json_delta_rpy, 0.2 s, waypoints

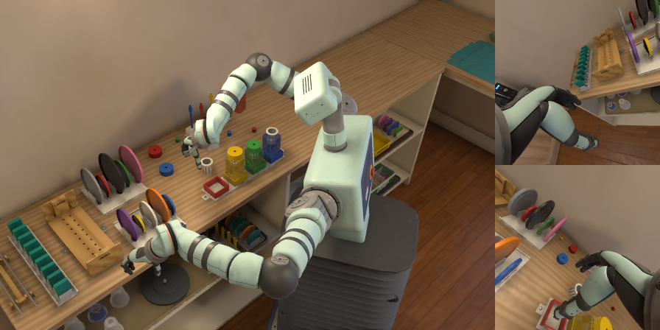R 523 14 206, 0 0 -100, 77 -63 0, 75, tips 12 -4 104, 20 83 105, 5 83 105. L 485 466 200, 0 0 -100, -99 -14 0, 60, tips 13 -3 104, 20 -75 105, 6 -76 105. Base. Camera -23 1183 1361, 21 -70 -68, -96 -29 0

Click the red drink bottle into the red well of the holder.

{"right": {"position": {"x": 1.1, "y": -43.0, "z": 6.6}, "rotation": {"roll": -0.1, "pitch": 0.0, "yaw": -4.5}, "grip": 0.94, "thumb": {"thumb_x": 0.1, "thumb_y": -0.4, "thumb_z": 0.0}, "index": {"index_x": -0.1, "index_y": 0.3, "index_z": 0.0}, "middle": {"middle_x": -0.1, "middle_y": 0.7, "middle_z": 0.0}}, "left": {"position": {"x": -0.5, "y": -1.0, "z": 0.9}, "thumb": {"thumb_x": 0.1, "thumb_y": 0.3, "thumb_z": 0.1}, "index": {"index_x": 0.0, "index_y": -0.2, "index_z": 0.0}, "middle": {"middle_x": 0.0, "middle_y": -0.5, "middle_z": 0.0}}, "base": {"forward": 0.1, "left": 0.1, "turn_left": 0.0}}
